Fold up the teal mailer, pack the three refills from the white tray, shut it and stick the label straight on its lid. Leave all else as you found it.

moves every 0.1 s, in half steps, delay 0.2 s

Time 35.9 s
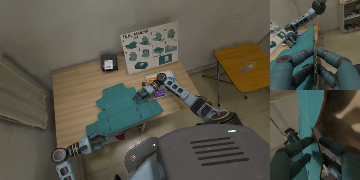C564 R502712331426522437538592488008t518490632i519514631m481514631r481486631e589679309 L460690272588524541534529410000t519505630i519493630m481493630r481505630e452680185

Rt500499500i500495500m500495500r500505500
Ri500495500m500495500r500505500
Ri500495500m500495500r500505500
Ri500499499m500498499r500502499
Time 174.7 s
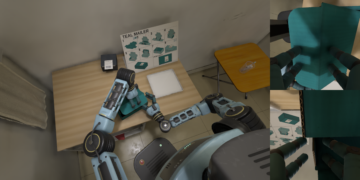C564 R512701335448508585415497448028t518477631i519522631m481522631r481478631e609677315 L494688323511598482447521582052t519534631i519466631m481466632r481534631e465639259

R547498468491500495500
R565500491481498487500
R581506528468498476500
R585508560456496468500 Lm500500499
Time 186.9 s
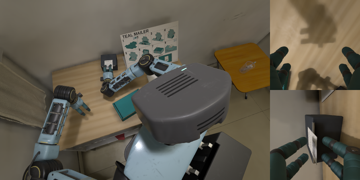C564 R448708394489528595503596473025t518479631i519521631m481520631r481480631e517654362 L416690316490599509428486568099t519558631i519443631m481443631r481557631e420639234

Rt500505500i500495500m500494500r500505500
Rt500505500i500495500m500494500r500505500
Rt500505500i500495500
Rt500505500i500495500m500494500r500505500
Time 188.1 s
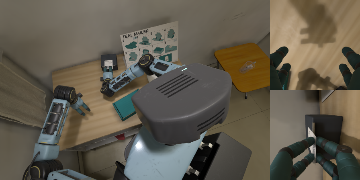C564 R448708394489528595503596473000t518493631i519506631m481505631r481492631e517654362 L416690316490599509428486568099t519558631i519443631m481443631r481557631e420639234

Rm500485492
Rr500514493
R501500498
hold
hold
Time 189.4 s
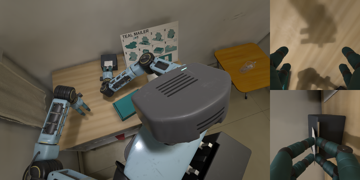C564 R448704392489528595503596472000t518494630i519506630m481504631r481493630e518652364 L416690316490599509428486568099t519558631i519443631m481443631r481557631e420639234

R507460456490500499500
R507458443488498498500
R508460424484492497500
R505464406481478493500
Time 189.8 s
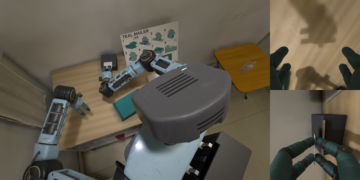C564 R449698386489532594504595468000t518494630i519506630m481504631r481493630e519650366 L416690316490599509428486568099t519558631i519443631m481443631r481557631e420639234

R503470389478464490500e504482512
R501474375477450488500e507478515
R500478367475440487500
R498482360473434486500
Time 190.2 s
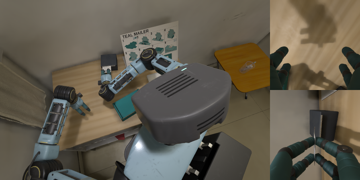C564 R449693372478543588512590459000t518494630i519506630m481504631r481493630e519647368 L416690316490599509428486568099t519558631i519443631m481443631r481557631e420639234

R497482357473432486500
R497482357471432486500
R497484380477442488500
R500488422484462492500
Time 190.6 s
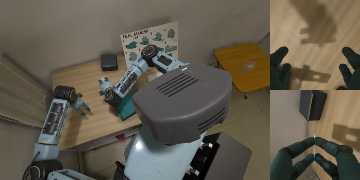C564 R448690349454556569534583455000t518494630i519506630m481504631r481493630e521644370 L416690316490599509428486568099t519558631i519443631m481443631r481557631e420639234

R501494462
hold
hold
hold
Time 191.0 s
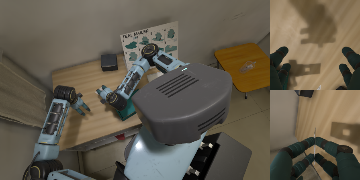C564 R447689337444564553546577456000t518494630i519506630m481504631r481493630e521644370 L416690316490599509428486568099t519558631i519443631m481443631r481557631e420639234

B499500499
B491501492
B478504479
B463507465
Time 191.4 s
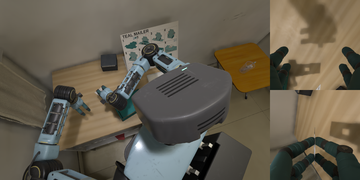C564 R448689337444564553547577456000t518494630i519506630m481504631r481493630e522643369 L416691316490599509428486568099t519558631i519443631m481443631r481557631e421639234

B451510455
B444511449
B443512448
B449510452
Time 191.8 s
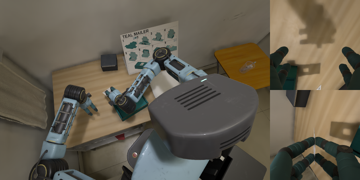C564 R468689333450564558542577451000t518494630i519506630m481504631r481493630e549643355 L435690316491599510435486575099t519558631i519443631m481443631r481557631e431639233

B459508461
B473505474
B488503489
hold
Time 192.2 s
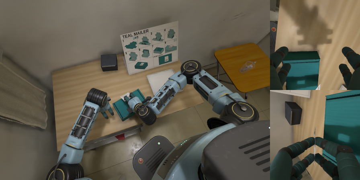C564 R492688325458564564535577446000t518494630i519506630m481504631r481493630e572643339 L457690312492599512446486583099t519558631i519443631m481443631r481557631e441639232

hold
hold
hold
hold
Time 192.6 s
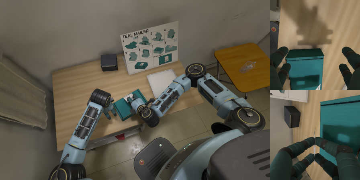C564 R492689325459564565535576446000t518494630i519506630m481504631r481493630e572643339 L457691313493599511446487583099t519558631i519443631m481443631r481557631e441639232

hold
hold
hold
R501518498
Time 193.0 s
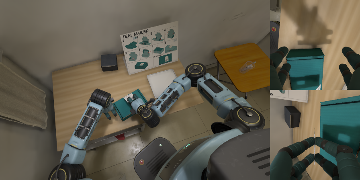C564 R493688324459564565534577446000t518494630i519506630m481504631r481493630e572643339 L458690312493599512446486583099t519558631i519443631m481443631r481557631e441639232

R502534494500502500500 L503498503
R502548494 L512504527503500503500
R504550495 L521510560507502505500
R504544495 L530514585509502505500
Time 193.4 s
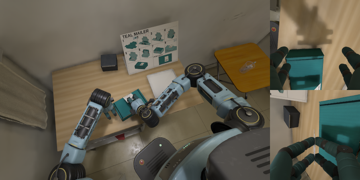C564 R493692324459564565534577446000t518494630i519506630m481504631r481493630e572645338 L458690312493599512446486583099t519558631i519443631m481443631r481557631e442639233

R506538496 L534516597511502506500
R507532492 L536516595511502506500
R507528492 L538518590510502508500
R508526488 L544518579510502508500
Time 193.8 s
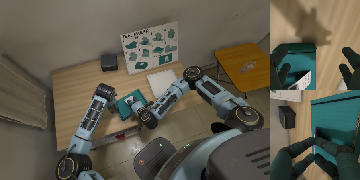C564 R493699324460564565534577445000t518494630i519506630m481504631r481493630e572648337 L462693325490598515448482583099t519558631i519443631m481443631r481557631e449640244

R507524487 L553520567511500506500
R506516489 L559522555509500505500
Rt500509496i500488494r500515492 L563526543508500503500
L560526534
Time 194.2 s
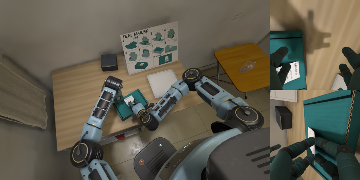C564 R494703322460564565534577445000t518494630i519506630m481504631r481493630e571650336 L469696338487597520449476583099t519558631i519443631m481443631r481558631e458641253

L555526526506500502500
R501500498 L539526516
L527526507
L515526501
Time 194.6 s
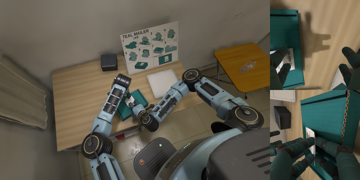C564 R494704322460564565534577445000t518494630i519506630m481504631r481493630e572651335 L478700344486596522449474582099t519558631i519443631m481443631r481558631e465642258

L507526498
L503520497
hold
hold
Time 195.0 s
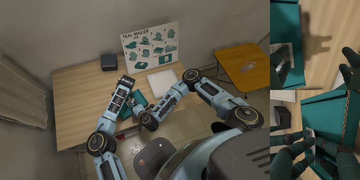C564 R494704322460564565534577445000t518494630i519506630m481504631r481493630e572651335 L480704345486596523449473582099t519558631i519443631m481443631r481558631e467644259

Li500498500m500498500
Li500497500m500497500
Lm500496500
Rt500505498i500494497m500492496r500508496 L501512498
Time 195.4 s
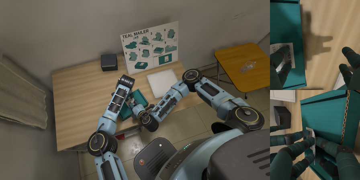C564 R494704322460564565534577445000t518494630i519505630m481504631r481493630e571651335 L480704344487597521449475582098t519558631i519444631m481444631r481558631e468644259

Rt500499500i500501500m500499500r500499500 L501512498505500504500i500496500
Rt500498500i500502500m500502500r500498500 Lm500495499
Rt500496500i500504500m500504500r500496500
Rt500492500i500508500m500511500r500492500 Li500495500m500494499
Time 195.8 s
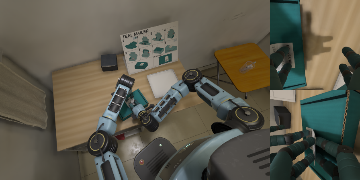C564 R494704322460564565534577445000t518492631i519507631m481505631r481491631e571651335 L480704345487597521449475582098t519558631i519444631m481444632r481558631e468644259

Ri500508500m500512499r500494500
Rm500511499 Lm500494499
Rm500507499r500498500 Li500494499
Rm500505500r500499501
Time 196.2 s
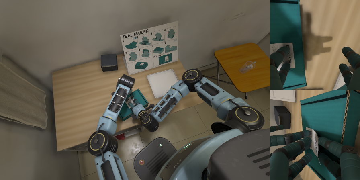C564 R494704322460564565534577445014t518485631i519515631m481517631r481485630e572651335 L480704345486597521449475583098t519558631i519443632m481440631r481558631e468643259

Rm500503500
Rm500501500 Lm500499499
Li500494498
Rm500499500 Lm500501500
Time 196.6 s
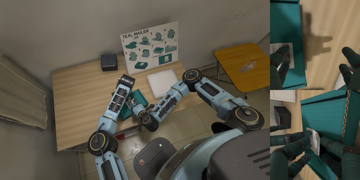C564 R494704322460564565534577445015t518484631i519516631m481520631r481484631e572651335 L480704345486597521450475583099t519558631i519443632m481439631r481558631e468643259

Rm500498500 Lm500502501
R501500498500498500500 Lm500503501
R503500497500486500500m500498501 Lm500504501
R506500496500474500500m500498501
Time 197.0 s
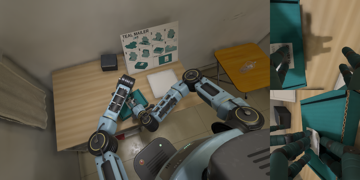C564 R494704322459564565534577445016t518484631i519516631m481519631r481484631e572651335 L480704344486597521450475583099t519558631i519443631m481439630r481558631e468643259

R506498494500462500500m500498501 Li500493499m500505501
R508498490500460500500m500498500
R510498484500470500500 Lm500506502
R512498483
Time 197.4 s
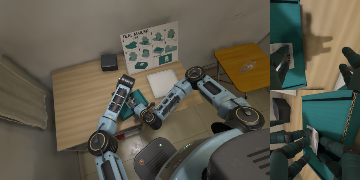C564 R495704321449564557543577452016t518484631i519516631m481516632r481484631e577648338 L480704345486597521450475583100t519558631i519442631m481440630r481558631e468643259

R510500482m500501500
R510500482 Lm500504501
R511500481 Li500493498
R511500481
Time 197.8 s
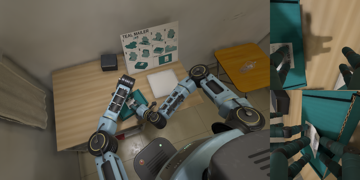C564 R497704318445564554546577455016t518484631i519516631m481516632r481484631e579647339 L481704344487597521450475583099t519558631i519442631m481441631r481558631e468644259

R511500481
R510500482 Lm500505501
R509500486
hold
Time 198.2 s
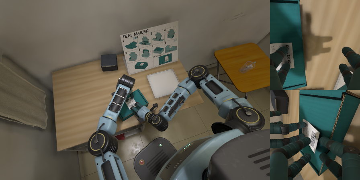C564 R498704315445564554546577455016t518484631i519516631m481516632r481484631e579648339 L481704344487597521450475583099t519558631i519442631m481441631r481558631e468644259

hold
hold
hold
hold
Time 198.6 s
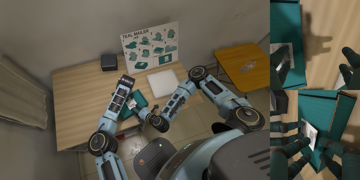C564 R499704314445564554546577455016t518484631i519516631m481516632r481484631e579648339 L481704344487597521450475583099t519558631i519442631m481442631r481558631e468644259

hold
R497502501
hold
Lm500505502
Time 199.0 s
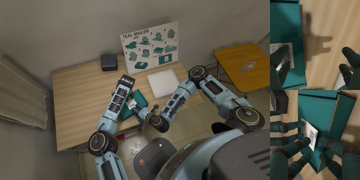C564 R499704314445564554546577455016t518484631i519516631m481516632r481484631e579648339 L481704344487597521450475583099t519558631i519442631m481442631r481558631e468644259

Li500493498
hold
hold
Li500502500
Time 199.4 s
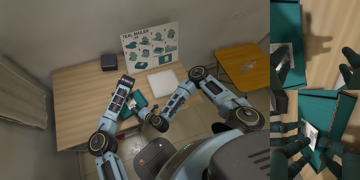C564 R499704315445564554546577455016t518484631i519516631m481516632r481484631e579649339 L481704344487597522449475583105t519558631i519437630m481442631r481558631e468644259

R506498496 Li500505501
R518494491498504499500
R534486495498514499500 Li500504501
R550474513497528497500 Li500502501
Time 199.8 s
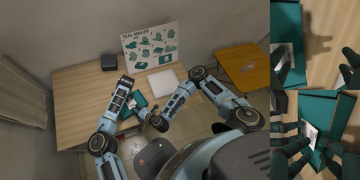C564 R500704314445564554546577455016t518484631i519516631m481516632r481484631e579649339 L481704344488597522449475582102t519558631i519440630m481442631r481558631e467644259

R562466534495536496500 L500506500
R569464556494536494500 L501496498i500502501m500504501
R572468574494528494500 L502488494
R571472588494518494500 L507484486m500503501
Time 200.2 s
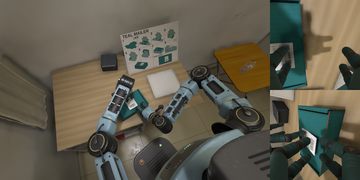C564 R510699319457567560538574445016t518484631i519516631m481516632r481484631e584648340 L481704344487597522449475582100t519558631i519441631m481443632r481558631e467644259

R571476599495510496500e617440518 L515484476m500501500
R572476604495504496500 L520492467m500497499
R571478605493502495500 L519504469
R569480607493502495500 L513514475m500497499
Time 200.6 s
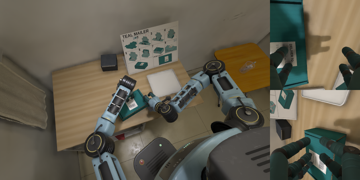C564 R520696333462570560537571441016t518484631i519516631m481516632r481484631e601640343 L482702342486596523449472582099t519558631i519442631m481445632r481558631e464644257

R557484590495502496500 L508518484
R537488558
L503502492
L501490492i500499500
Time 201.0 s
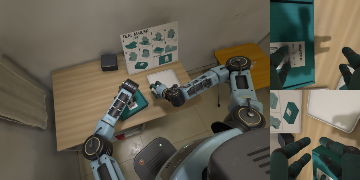C564 R530693348464573558538568438016t518484631i519516631m481516632r481484631e619632340 L484704339485596523450472582098t519558631i519443631m481443631r481558631e463645255

R500500500500500500500 L505486487i500497499m500499500
L512486477e486492493
L519496471i500499500
L517506470
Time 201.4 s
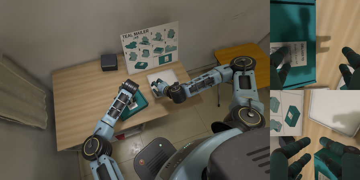C564 R530693349464573558538568438016t518484631i519516631m481516632r481484631e620632339 L485702337486596523450473582100t519558631i519442631m481442631r481558631e462645254

L512512477
L507516486
L503510491
L502498494
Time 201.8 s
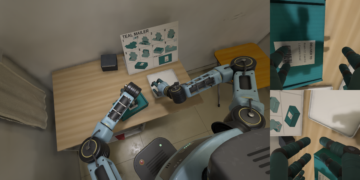C564 R530693349464573558538568438016t518484631i519516631m481516632r481484631e620632339 L487704334485596524450472582100t519558631i519442631m481442631r481558631e460646253

L494484494
L481466489497500497500
L460450480495500496500
L440444466491500495500
